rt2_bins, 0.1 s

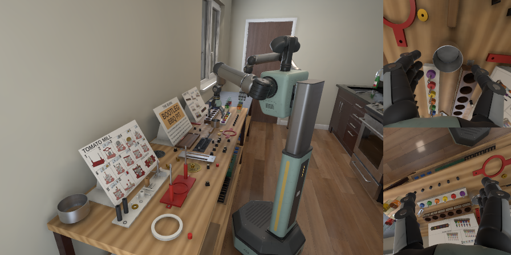R 472 -205 266, 1 0 -100, -25 97 0, 126, tips 0 -75 145, 23 74 147, 0 74 147, -23 74 147. L 603 16 108, -2 0 -100, 86 51 -1, 100, tips 0 59 145, 23 -58 147, 0 -58 147, -23 -58 147. Base. Camera -591 1334 676, 70 -61 -36, -65 -76 1

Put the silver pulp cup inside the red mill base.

0 128 128 128 128 128 128 0 128 128 128 128 128 128 128 128 128 128 128 128 128 128 122 127 128 127 51 128 128 128 128 128 128 128 128 128 128 128 128 128 128 128
